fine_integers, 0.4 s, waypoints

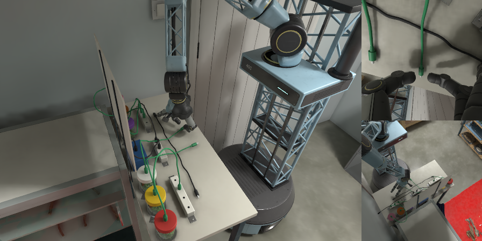R 493 -82 878, -17 -11 -98, 32 -95 5, 25, tips 0 -25 158, 30 124 157, 0 23 160, -30 122 159. Camera 910 665 1678, -36 -65 -67, -88 47 1
49309,-8235,87799,30102,4853,-2879,2454,0,-2529,15760,3034,12449,15684,0,2255,16021,-3034,12213,15934

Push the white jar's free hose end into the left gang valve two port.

49371,-8192,85748,30005,4887,-2798,2396,0,-2519,15765,3034,12454,15677,0,2220,16011,-3034,12504,15655
